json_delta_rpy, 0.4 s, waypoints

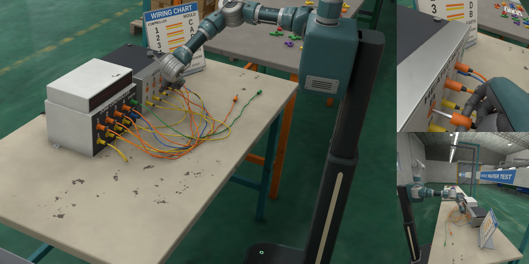R 622 -152 949, 38 -13 -92, -24 -97 3, 3, tips 18 33 106, 18 59 108, 7 45 63, -10 43 56, -22 42 51. Base. Camera 107 1688 1948, 16 -83 -53, -97 -24 7

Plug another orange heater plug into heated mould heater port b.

{"arm": {"position": {"x": 3.3, "y": -0.7, "z": 0.2}, "rotation": {"roll": 0.0, "pitch": -0.1, "yaw": 0.0}, "grip": 0.00, "thumb": {"thumb_x": 0.1, "thumb_y": 4.9, "thumb_z": -3.0}, "index": {"index_x": 1.3, "index_y": -8.1, "index_z": -4.2}, "middle": {"middle_x": 0.0, "middle_y": -0.2, "middle_z": 0.6}, "ring": {"ring_x": -0.2, "ring_y": 0.3, "ring_z": -0.1}, "little": {"little_x": 0.7, "little_y": -0.8, "little_z": 0.8}}, "base": {"forward": 0.1, "left": 0.0, "turn_left": 0.0}}
